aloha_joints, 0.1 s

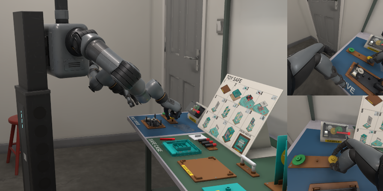R joints 8 70 -49 118 6 -52 121, 519 -273 29, 23 35 -91, 77 -64 -5, 13, tips 16 26 123, 25 66 125, 6 44 68, -13 40 60. L joints 49 21 -96 118 0 -103 162, 387 -111 90, 32 -48 -81, -77 -63 7, 96, tips 17 13 122, 29 -106 123, 6 -107 125, -18 -107 121. Torso joints 637. Base. Camera -514 -1567 508, 54 82 -21, 84 -55 0
[0.864, 0.364, -1.679, 2.067, 0.002, -1.792, 2.824, 1.00, 0.017, 0.013, 0.122, 0.029, -0.106, 0.123, 0.006, -0.107, 0.125, -0.018, -0.107, 0.121, 0.144, 1.216, -0.857, 2.052, 0.106, -0.909, 2.113, 0.13, 0.016, 0.026, 0.123, 0.025, 0.066, 0.125, 0.006, 0.044, 0.068, -0.013, 0.040, 0.060, 0.637, 0.000, 0.000, 0.000]

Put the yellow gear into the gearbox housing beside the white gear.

[0.863, 0.364, -1.680, 2.066, 0.001, -1.791, 2.824, 1.00, 0.017, 0.013, 0.122, 0.029, -0.106, 0.124, 0.006, -0.107, 0.125, -0.018, -0.107, 0.121, 0.163, 1.247, -0.865, 2.078, 0.128, -0.918, 2.122, 0.00, 0.018, 0.036, 0.121, 0.024, 0.056, 0.122, 0.006, 0.044, 0.067, -0.013, 0.041, 0.058, 0.637, 0.000, 0.000, 0.000]
